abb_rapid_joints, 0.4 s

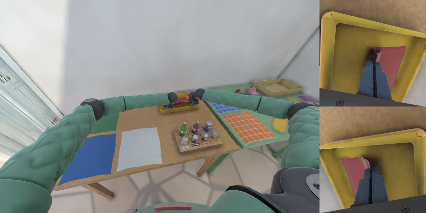R joints 62 64 -82 99 48 -49 -40, 848 -463 39, 56 0 -83, -83 1 -56, 2. L joints 73 3 -97 79 -141 75 -4, 849 -240 38, 56 0 -83, 83 -1 56, 2. Torso joints 729. Base. Head -12 42. Camera 147 -25 694, 72 -15 -68, -21 -98 0
T_ROB_R: MoveAbsJ [62.2,64.0,-81.9,99.1,48.1,-49.3,-40.4], vmax, fine, tool0;
T_ROB_R: g_MoveTo 2.0;
T_ROB_L: MoveAbsJ [73.2,3.4,-96.6,79.4,-140.9,74.7,-3.8], vmax, fine, tool0;
T_ROB_L: g_MoveTo 2.0;
Set_torso [729.0];
Set_base [0.0,0.0,0.0];
Set_head [-12.0,42.0];

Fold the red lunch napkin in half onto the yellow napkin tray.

T_ROB_R: MoveAbsJ [61.5,64.7,-82.8,100.1,46.5,-48.1,-38.7], vmax, fine, tool0;
T_ROB_R: g_MoveTo 0.0;
T_ROB_L: MoveAbsJ [72.4,3.6,-97.4,80.5,-142.5,74.8,-2.1], vmax, fine, tool0;
T_ROB_L: g_MoveTo 0.0;
Set_base [0.0,-0.1,0.0];
